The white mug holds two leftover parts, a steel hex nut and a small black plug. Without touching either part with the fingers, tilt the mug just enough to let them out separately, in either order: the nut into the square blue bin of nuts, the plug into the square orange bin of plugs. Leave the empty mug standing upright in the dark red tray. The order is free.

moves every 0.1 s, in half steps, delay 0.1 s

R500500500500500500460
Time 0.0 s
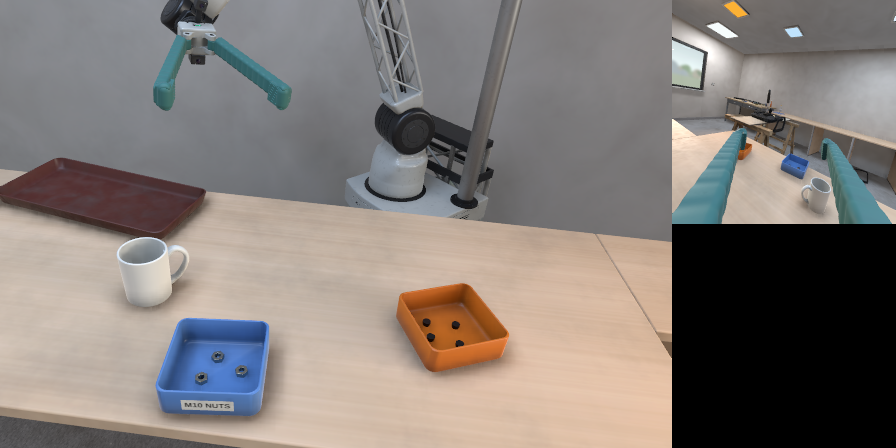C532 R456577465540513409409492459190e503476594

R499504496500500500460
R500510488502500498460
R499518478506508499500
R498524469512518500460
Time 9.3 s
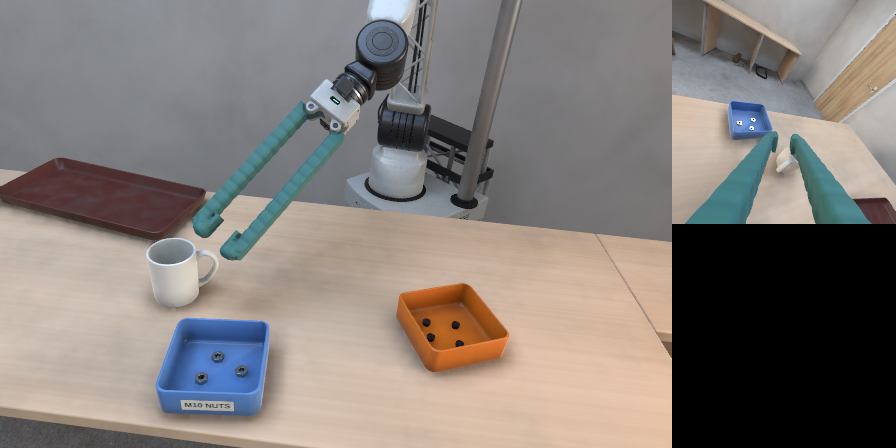C532 R459616411440560448420461547036e548472564

R491506545486538468540
R490506543488534470540
R489506535492530473537
R490510527493526477500
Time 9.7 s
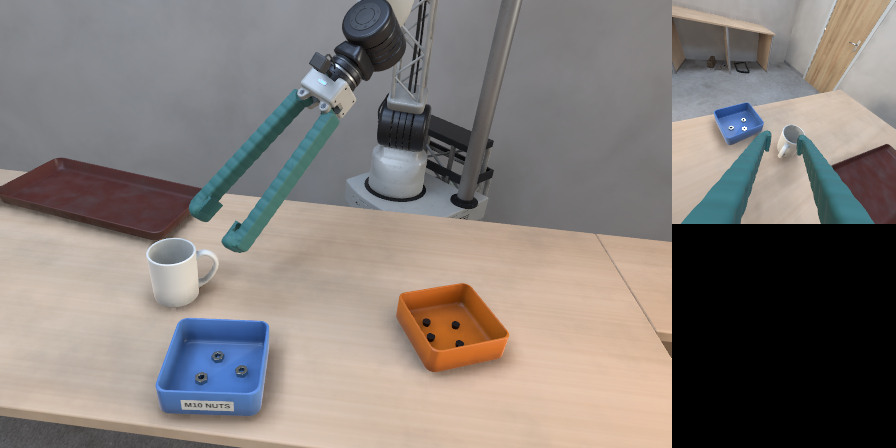C532 R457617421442569456430485570072e548471568

R489512519495522481500
R488512512496518485500
R489512505497512492500
R492510501499506496500
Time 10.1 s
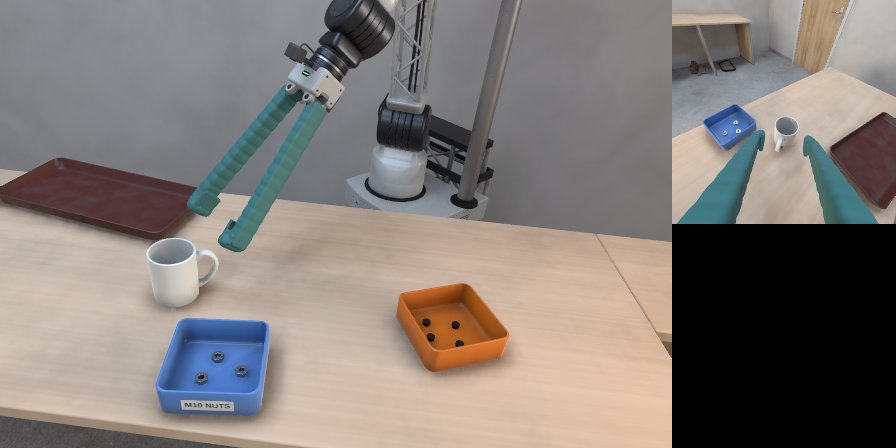C532 R455619425446575462441499581100e546471568

R496506499
R498502500
hold
hold
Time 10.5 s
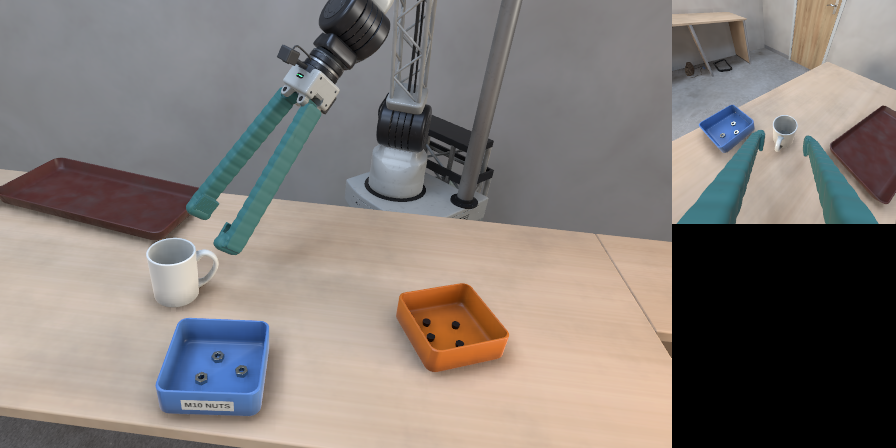C532 R454621425447576463444500583100e546472567

R494508497
R487518492
R476536486
R467548479
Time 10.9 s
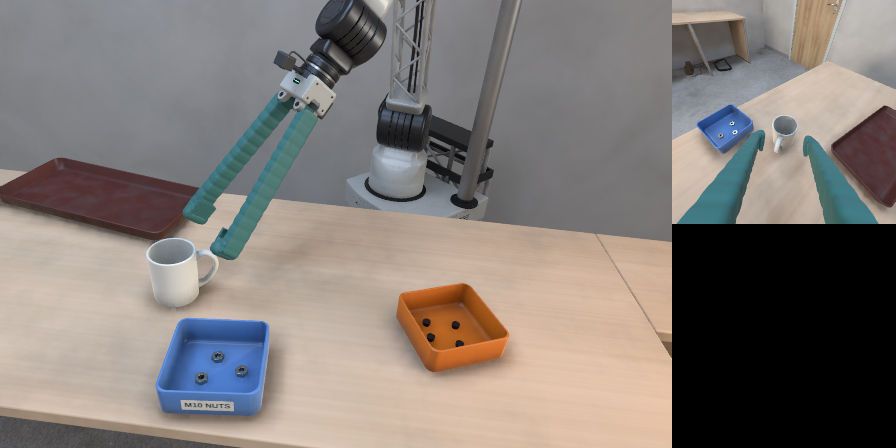C532 R452623424447576463444500583100e545472565

R461558474
R460560472500500502500
R461554474
R467546477
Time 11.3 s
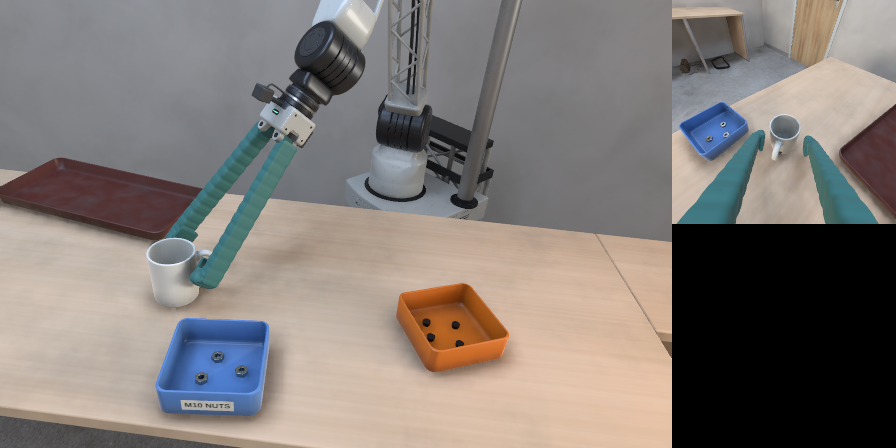C532 R443636418447576464444500583100e538477554

R474534484
R480528487
R485518490
R491510495
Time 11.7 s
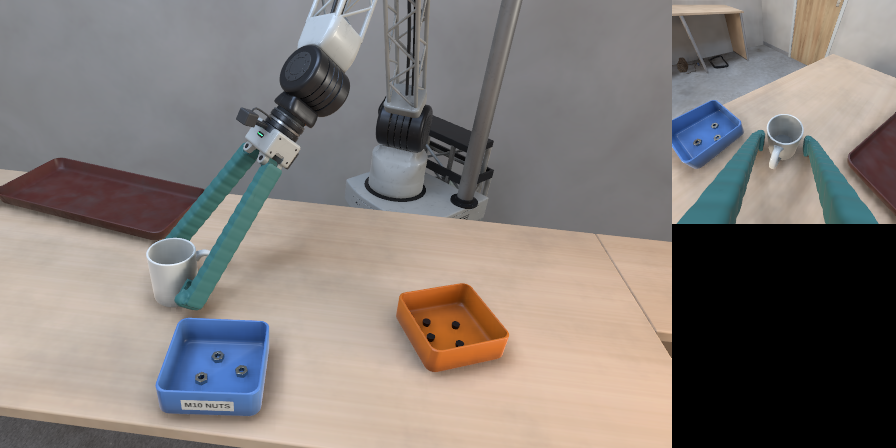C532 R438644415446576464444500583100e533481546

R496502497
hold
hold
R500500502500500500460
R500500502500500500460
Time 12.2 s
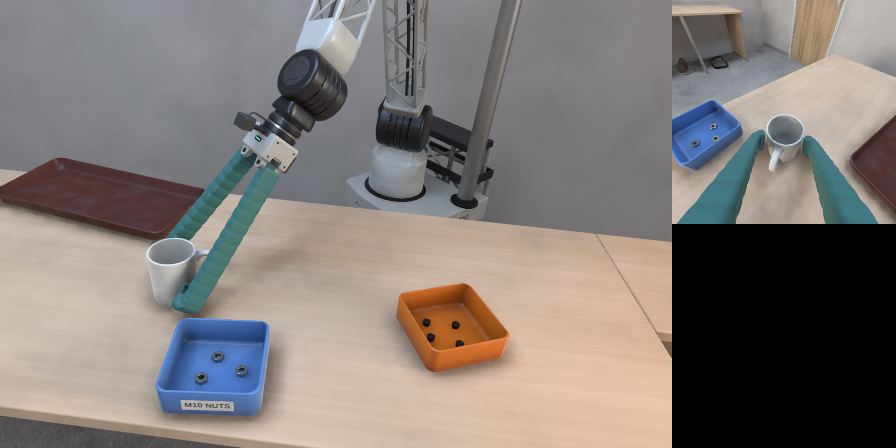C532 R437644414446576463444500583100e532482544

R500500500500500500460
R500500500500500500460
R500500500500500500460
R498498500500500500460
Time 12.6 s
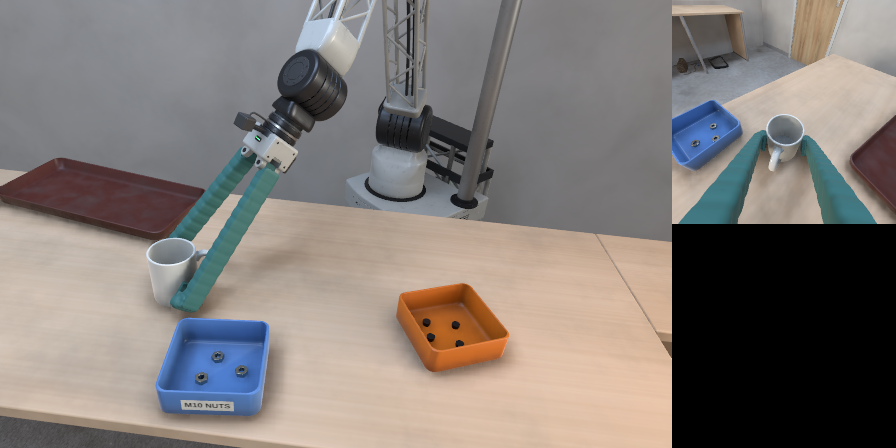C532 R437644414446576463444500583084e532482544

R498498500500500500490
R500498500500500500490
R500498502500500500490
hold
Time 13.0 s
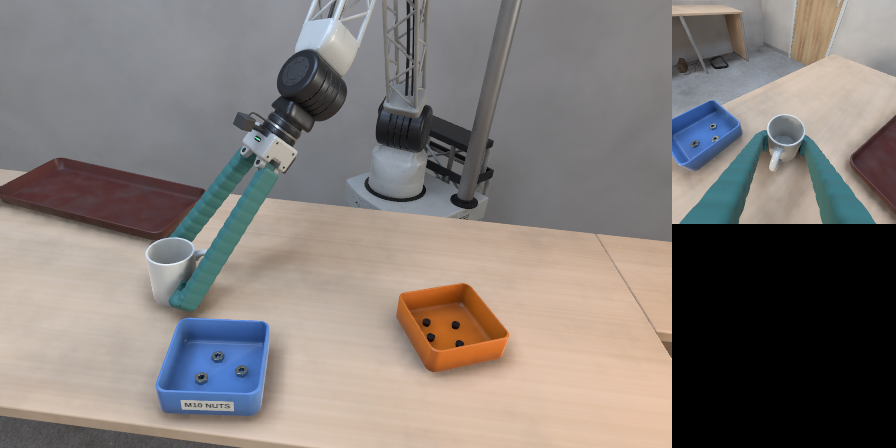C532 R437644414446576463444500583080e532482544

R500498500
hold
hold
hold
